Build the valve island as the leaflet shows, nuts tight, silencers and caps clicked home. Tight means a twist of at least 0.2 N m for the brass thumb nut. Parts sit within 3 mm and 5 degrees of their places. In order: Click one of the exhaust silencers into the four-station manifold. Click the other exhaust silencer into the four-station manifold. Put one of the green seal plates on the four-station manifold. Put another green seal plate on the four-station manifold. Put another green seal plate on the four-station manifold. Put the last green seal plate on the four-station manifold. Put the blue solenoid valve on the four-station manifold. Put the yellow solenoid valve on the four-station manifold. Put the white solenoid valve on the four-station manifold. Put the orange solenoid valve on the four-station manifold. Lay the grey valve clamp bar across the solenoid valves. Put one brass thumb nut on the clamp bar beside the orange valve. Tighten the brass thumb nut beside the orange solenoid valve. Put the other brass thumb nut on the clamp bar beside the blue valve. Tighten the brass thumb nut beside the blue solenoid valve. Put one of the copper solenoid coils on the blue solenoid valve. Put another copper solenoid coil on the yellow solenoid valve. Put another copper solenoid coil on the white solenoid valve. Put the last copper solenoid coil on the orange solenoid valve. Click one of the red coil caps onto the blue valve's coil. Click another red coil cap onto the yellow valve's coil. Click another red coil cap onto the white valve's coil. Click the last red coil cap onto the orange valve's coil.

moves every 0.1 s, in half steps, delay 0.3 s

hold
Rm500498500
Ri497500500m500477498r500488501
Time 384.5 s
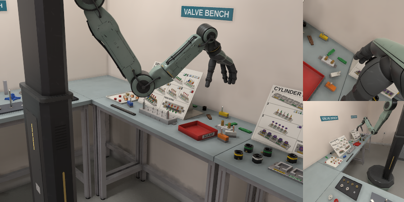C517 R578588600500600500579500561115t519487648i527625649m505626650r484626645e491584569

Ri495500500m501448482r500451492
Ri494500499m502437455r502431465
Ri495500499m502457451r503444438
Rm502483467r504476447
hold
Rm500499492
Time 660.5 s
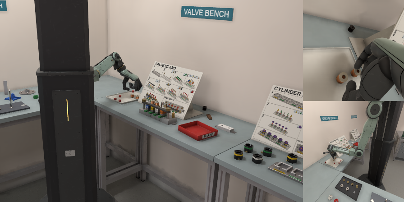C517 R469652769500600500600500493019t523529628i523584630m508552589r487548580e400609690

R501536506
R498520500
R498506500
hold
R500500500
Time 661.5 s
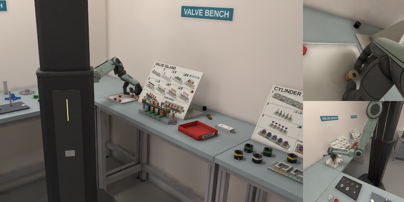C517 R469660771500600500600500493018t523530628i523582630m508552589r487548580e401609692

Rt500501500i500495500
Rt500502500i500495500
Rt500499500i500499500
Rt501502499i501498498m500500499r500500499
Rt501504498i501496497m500500496r500500496
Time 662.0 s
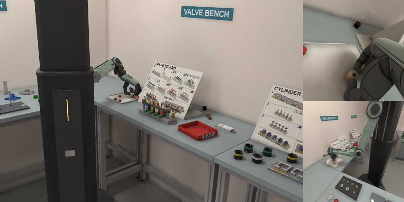C517 R469660771500600500600500493010t522534628i524575631m508552589r487548580e401609691

Rt501505498
Rt500505498i500494498m500500496r500500496
Rm500500496r500500497
Ri501494498m500500496r500500497
Rt500504499m500500496r500501497
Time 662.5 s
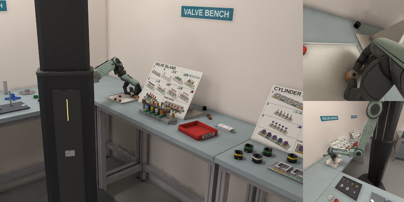C517 R469660771500600500600500493008t523536628i524574630m508552586r487548576e401609691

R500496500
R500478498m500500496r500501497
R499458494
R496440474m500501497r500501497
R493434450
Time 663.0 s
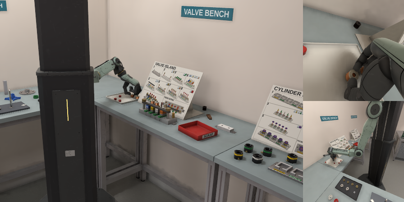C517 R469660771500600500600500493008t522536628i524574630m508552580r487549571e401609691

R488446425
R488464406m500501499r499502499
R494476397
R508482394
R525482398
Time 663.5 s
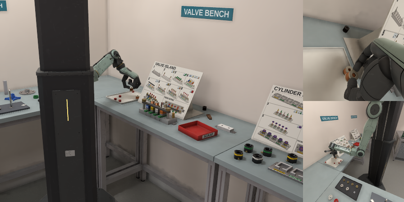C517 R467645758500600501600500493009t522536629i524574630m508553576r487550568e397612680

R538482404
R551480407
R561478413
R566478418
R569480422
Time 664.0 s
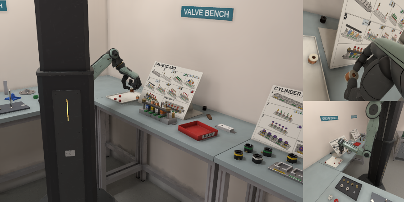C517 R473639730500600501600500493009t522536629i524574630m508554575r486552567e390614666

R571478421
R569478422
R569478420
R571478421
R571480421
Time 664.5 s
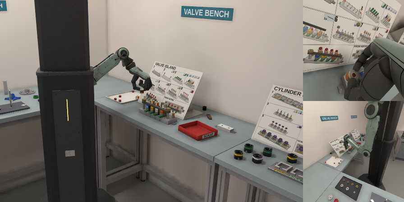C517 R491633708499600501600501493009t522536629i524574630m508554575r486552567e395613667

R569484422
R566496426
R559510434
R538528457
R516538480
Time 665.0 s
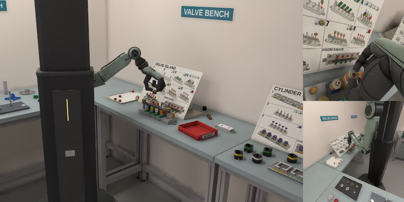C517 R510628686500600501600500493009t522536629i524574630m508554575r486552567e407612666

R503528495
R498510500500498498500
hold
hold
R502502502498502502500
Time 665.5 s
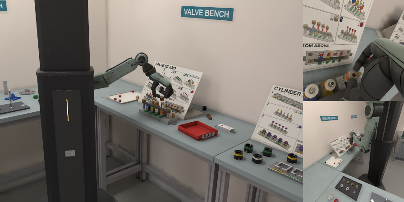C517 R517635678500600500600500493009t522536629i524574630m508554575r486552567e408611665

R503504503497500505500
R501506504497500505500
R498508500
R500508500
R500510500
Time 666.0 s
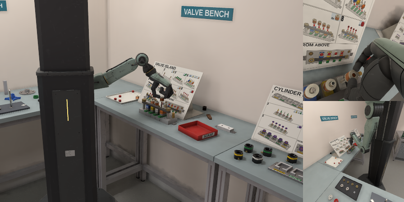C517 R517636678498600499600502494009t522536629i524574630m508554575r486552567e410611666

R500514500
R500518500
R500520500
R500520498
R500520500
